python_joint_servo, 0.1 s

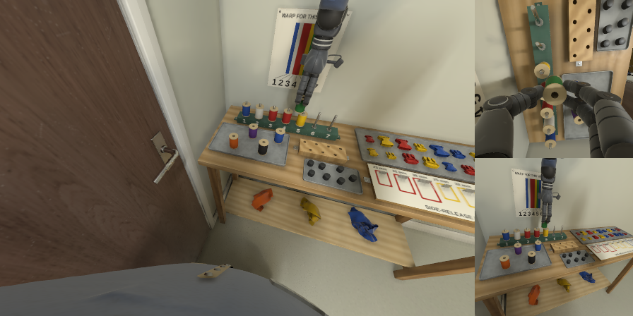R joints 126 19 -121 92 -71 34 -12, 813 -67 188, -2 1 -100, -99 15 2, 30, tips 0 -27 176, 15 25 178, -15 25 178. Torso joints 589. Base. Camera 132 18 541, 63 19 -76, 28 -96 0
arm.servo_j([2.191, 0.332, -2.112, 1.607, -1.232, 0.585, -0.205])
arm.gripper.move(0.030)
arm.move_thumb(0.000, -0.027, 0.176)
arm.move_index(0.015, 0.025, 0.178)
arm.move_middle(-0.015, 0.025, 0.178)
torso.move(0.589)
base.move(0.000, 0.000, 0.000)

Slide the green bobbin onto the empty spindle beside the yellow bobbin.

arm.servo_j([2.211, 0.370, -2.168, 1.584, -1.234, 0.597, -0.355])
arm.gripper.move(0.015)
arm.move_thumb(0.000, -0.005, 0.168)
arm.move_index(0.015, 0.007, 0.171)
arm.move_middle(-0.015, 0.008, 0.172)
torso.move(0.590)
